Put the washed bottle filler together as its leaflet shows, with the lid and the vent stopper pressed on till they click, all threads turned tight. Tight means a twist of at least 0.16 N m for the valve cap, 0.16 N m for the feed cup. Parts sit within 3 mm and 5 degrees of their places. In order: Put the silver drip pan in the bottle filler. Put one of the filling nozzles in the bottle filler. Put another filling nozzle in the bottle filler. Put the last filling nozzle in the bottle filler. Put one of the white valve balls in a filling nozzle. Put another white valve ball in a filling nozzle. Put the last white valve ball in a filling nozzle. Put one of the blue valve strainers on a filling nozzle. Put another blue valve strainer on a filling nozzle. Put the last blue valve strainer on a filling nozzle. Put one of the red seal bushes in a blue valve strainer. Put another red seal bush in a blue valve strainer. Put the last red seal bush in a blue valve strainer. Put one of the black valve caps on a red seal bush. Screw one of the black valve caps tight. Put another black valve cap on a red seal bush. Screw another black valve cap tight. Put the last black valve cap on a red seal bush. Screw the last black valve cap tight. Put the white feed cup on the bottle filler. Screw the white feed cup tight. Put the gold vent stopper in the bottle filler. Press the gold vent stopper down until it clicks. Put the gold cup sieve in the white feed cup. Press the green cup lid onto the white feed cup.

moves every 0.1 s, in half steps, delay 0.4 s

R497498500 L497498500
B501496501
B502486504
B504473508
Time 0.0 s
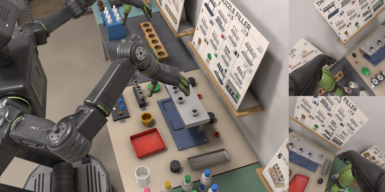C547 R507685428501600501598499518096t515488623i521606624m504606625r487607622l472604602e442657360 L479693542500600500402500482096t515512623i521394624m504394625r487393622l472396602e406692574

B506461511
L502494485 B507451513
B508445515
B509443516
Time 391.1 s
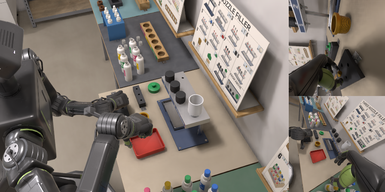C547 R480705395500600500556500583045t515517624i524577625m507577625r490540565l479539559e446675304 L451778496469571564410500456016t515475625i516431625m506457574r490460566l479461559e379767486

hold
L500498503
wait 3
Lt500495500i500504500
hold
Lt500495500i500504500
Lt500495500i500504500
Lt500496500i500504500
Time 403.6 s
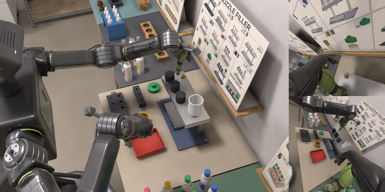C547 R480705395500600500556500583045t515517624i524577625m507577625r490540565l479539559e446675304 L528722499500600499451499413083t515501625i523405627m506401625r490460566l479461559e446704496

Lt500496500i500493498m500505500
Lt500496500m500505500
Lt500496500m500505500
Lt500496500m500505500
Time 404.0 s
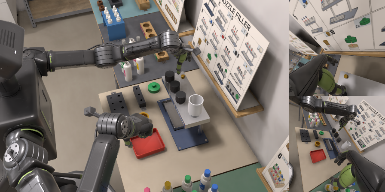C547 R480705395500600500556500583045t515517624i524577625m507577625r490540565l479539559e446675304 L528722499500600499451499413077t515495624i523399626m506407625r490460566l479461559e446704496

Lt500497500m500505500
Lt500497500m500505500
Lt500497500m500505500
Lt500497500m500505500
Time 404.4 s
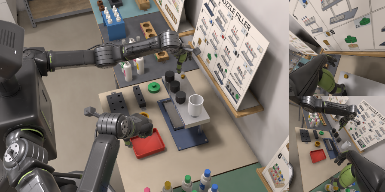C547 R480705395500600500556500583045t515517624i524577625m507577625r490540565l479539559e446675304 L528722499500600499451499413071t515491624i523396625m506413625r490460566l479461559e446704496

Lt500497500m500505500
Lm500505500
Lt500498500m500505500
Lt500503500m500505500
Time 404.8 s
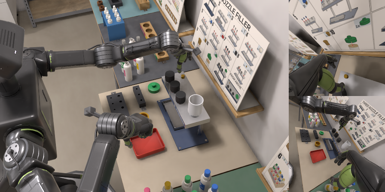C547 R480705395500600500556500583045t515517624i524577625m507577625r490540565l479539559e446675304 L528722499500600499451499413064t515487625i523396625m506421625r490460566l479461559e446704496

Lt500503500m500505500
Lm500505500
Lm500505500
Lt500501500m500505500
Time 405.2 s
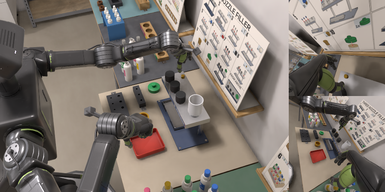C547 R480705395500600500556500583045t515517624i524577625m507577625r490540565l479539559e446675304 L528722499500600499451499413060t515486625i523396625m506426625r490460566l479461559e446704496

Lm500505500
Lm500505500
Lm500505500
Lm500505500
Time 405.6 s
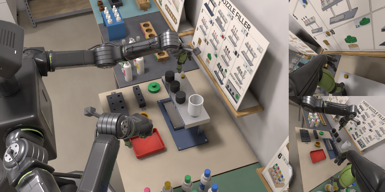C547 R480705395500600500556500583045t515517624i524577625m507577625r490540565l479539559e446675304 L528722499500600499451499413059t515488624i523396625m506433625r490460566l479461559e446704496

Lm500505500
Lm500505500
Lm500505500
Lm500505500
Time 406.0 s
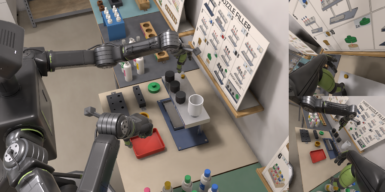C547 R480705395500600500556500583045t515517624i524577625m507577625r490540565l479539559e446675304 L528722499500600499451499413056t515489625i523396625m506439625r490460566l479461559e446704496

Lm500505500
Lt500496500i500502501m500502499
Lt501483498i500509502m500506496r500500498l500500498
Lt500495500i500504500m500502500r500500501l500500501
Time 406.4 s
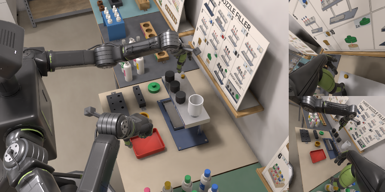C547 R480705395500600500556500583045t515517624i524577625m507577625r490540565l479539559e446675304 L528722499500600499451499413053t515489625i523396625m506446626r490460566l479461559e446704496

Lt500496500i500502499r500500501l500500501
Lt500498501i500501499r500500501
Li500504499
Lt500496500i500505500
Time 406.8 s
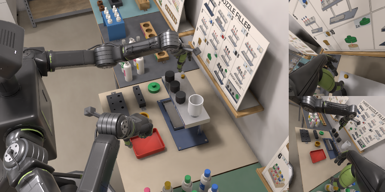C547 R480705395500600500556500583045t515517624i524577625m507577625r490540565l479539559e446675304 L528722499500600499451499413036t515478624i523403626m506451623r490460565l479461559e446704496

Lt500495500i500505500
Lt500495500i500506500
Lt500495500i500506500
Lt500495500i500506500
